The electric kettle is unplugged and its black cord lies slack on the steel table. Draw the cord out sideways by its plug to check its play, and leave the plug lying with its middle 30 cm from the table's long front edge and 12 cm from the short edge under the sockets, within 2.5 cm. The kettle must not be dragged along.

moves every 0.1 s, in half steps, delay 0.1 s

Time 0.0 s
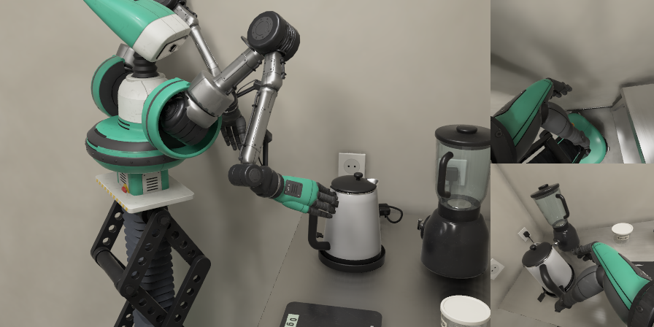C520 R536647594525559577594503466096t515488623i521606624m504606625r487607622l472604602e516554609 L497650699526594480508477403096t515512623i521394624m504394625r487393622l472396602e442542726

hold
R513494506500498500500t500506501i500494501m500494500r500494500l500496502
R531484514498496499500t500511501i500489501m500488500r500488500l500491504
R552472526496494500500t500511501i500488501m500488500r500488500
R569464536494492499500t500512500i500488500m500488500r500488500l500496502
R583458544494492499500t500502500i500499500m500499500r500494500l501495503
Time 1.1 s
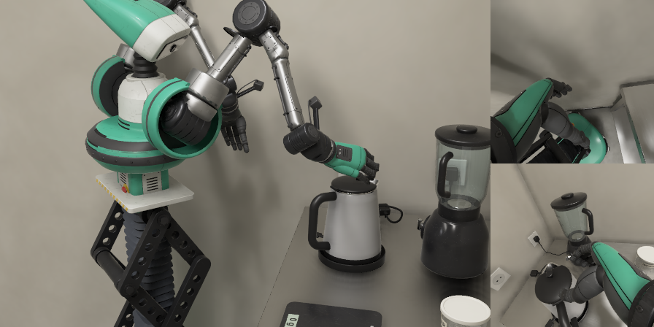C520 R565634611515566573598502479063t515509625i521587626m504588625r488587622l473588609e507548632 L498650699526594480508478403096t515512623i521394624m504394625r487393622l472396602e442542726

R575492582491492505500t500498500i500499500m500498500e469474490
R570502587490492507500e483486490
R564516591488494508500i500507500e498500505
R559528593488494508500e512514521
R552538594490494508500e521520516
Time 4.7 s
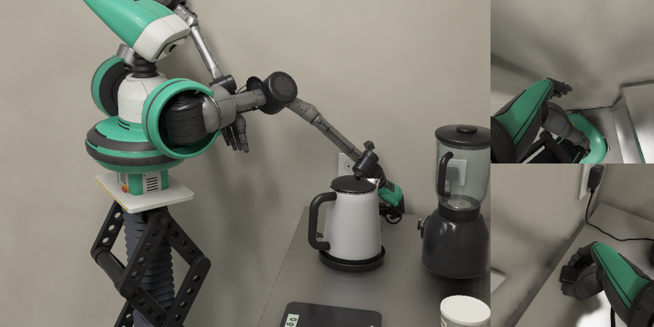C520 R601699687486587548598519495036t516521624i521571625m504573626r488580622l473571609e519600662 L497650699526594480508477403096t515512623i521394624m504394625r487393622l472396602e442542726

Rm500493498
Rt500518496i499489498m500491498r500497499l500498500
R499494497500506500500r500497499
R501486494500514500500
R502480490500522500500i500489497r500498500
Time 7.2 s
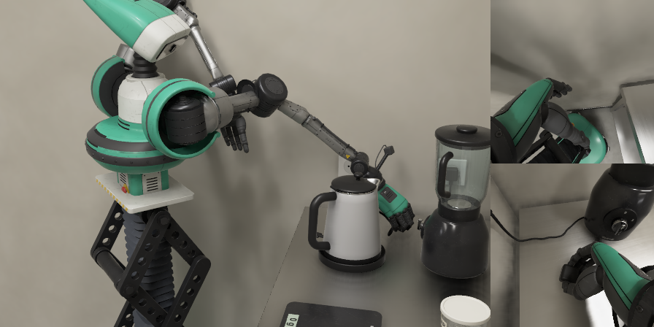C520 R609699666525586544563520425032t516524624i521570625m504573626r488571621l473566609e513603668 L497650699526594480508477403096t515512623i521394624m504394625r487393622l472396602e442542726

Rt500513497i500494498m501495498r500501501l500504500
Rt500501500i500502500m500501499r500505501l500510500
Rt499493500i500507500m500504499r500507501l500513500
Rt499492500i500507500m500504500r500506500
Rt499492500i500506500
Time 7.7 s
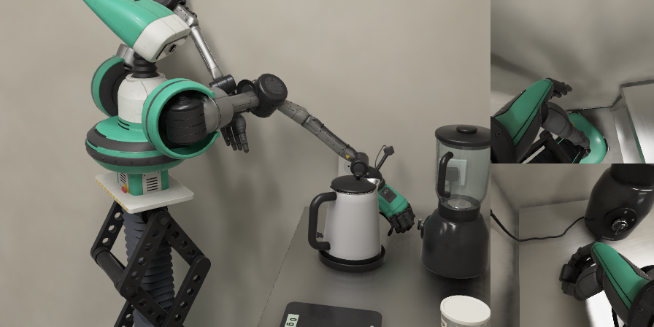C520 R609699666525587544563520425039t515520624i521574625m504576625r488576622l473577609e513603668 L497650699526594480508477403096t515512623i521394624m504394625r487393622l472396602e442542726

Rt500497500i500502500
hold
R499494502t500498500i500503500m500503500r500503500l500503500
R501478503t500492500i500508500m500509500r500509500l500509500e498478499
R505456504t500487500i500513500m500514500r500514500l500513498e498464499
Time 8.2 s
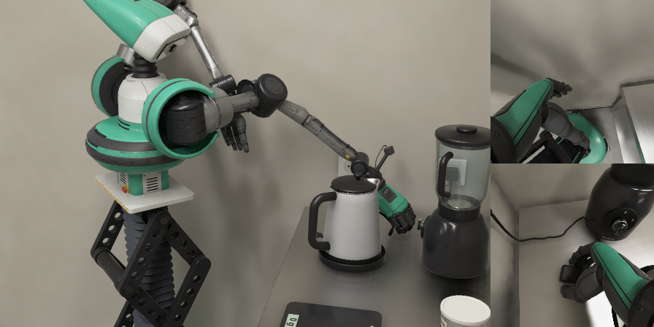C520 R609699666525587544563520425050t515514624i521579625m504579625r488580622l473582609e513603668 L498650699526594480508477403096t515512623i521394624m504394625r487393622l472396602e442542726

R507434510t500489500e496452500 Le500498500
R508422517l500505498e491446500
R512416523l500501500e487448500
R514414528l500501500e490452498
R513428530e488460497
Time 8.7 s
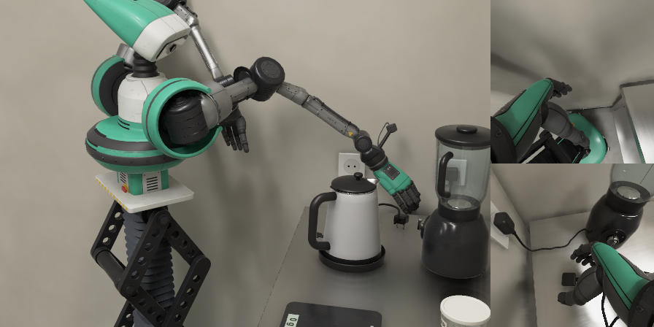C520 R611681670525586544563519425074t515502624i521591625m504592625r488592622l472594607e511592668 L497650699526594480508477403096t515512623i521394624m504394625r487393622l472396602e442542726

R511446525e495476498
R505470513e496488500
Re498494499
hold
hold
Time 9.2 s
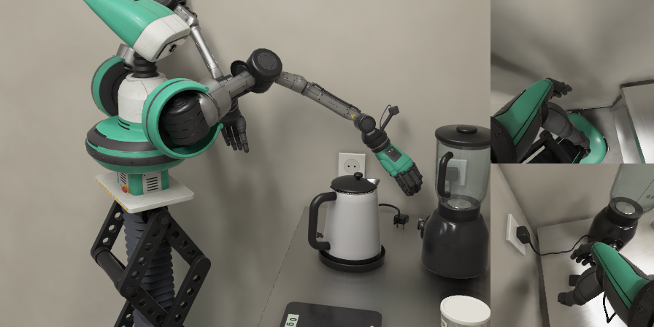C520 R613671674525587543563520425075t515502624i521591625m504592625r488593622l472594607e510586668 L498650699526594480508477403096t515512623i521394624m504394625r487393622l472396602e442542726

hold
hold
hold
hold
hold
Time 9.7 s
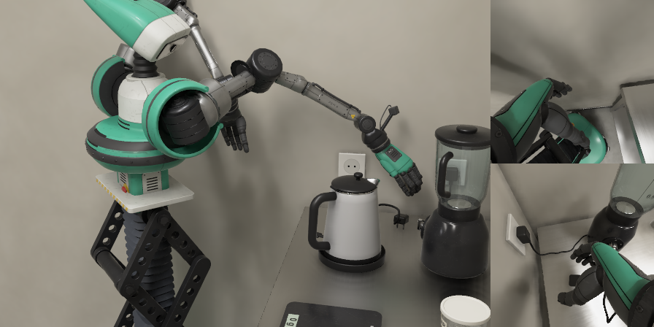C520 R613672674525587544563520425075t515502624i521591625m504592625r488593622l472594607e510586668 L498650699526594480508477403096t515512623i521394624m504394625r487393622l472396602e442542726

hold
hold
hold
hold
hold
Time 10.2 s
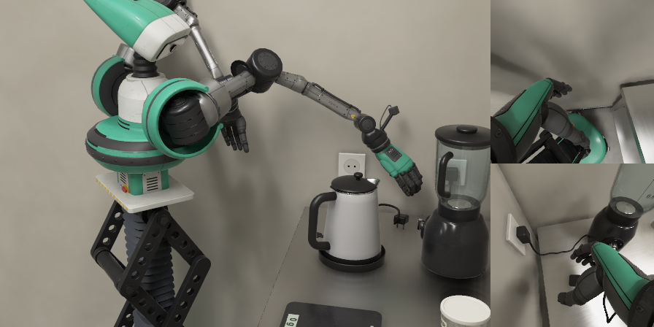C520 R613672674525587544563520425075t515502624i521591625m504592625r488593622l472594607e510586668 L498650699526594480508477403096t515512623i521394624m504394625r487393622l472396602e442542726

done
